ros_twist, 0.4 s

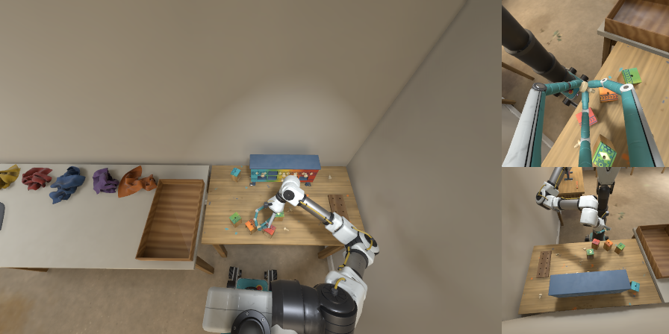R 348 -18 1014, -45 45 -77, 89 16 -43, 13, tips 0 -15 199, 10 6 198, -11 6 198. Base. Camera 45 -3 2040, 54 4 -84, 8 -100 0

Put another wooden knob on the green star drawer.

twist: {linear: {x: 0.077, y: 0.072, z: -0.128}, angular: {x: -0.35, y: 1.09, z: -1.09}}
gripper: {position: 0.000}
thumb: {thumb_x: 0.000, thumb_y: 0.000, thumb_z: 0.000}
index: {index_x: 0.000, index_y: 0.000, index_z: 0.000}
middle: {middle_x: 0.000, middle_y: 0.000, middle_z: 0.000}
cmd_vel: {linear: {x: 0.000, y: 0.000}, angular: {z: 0.000}}
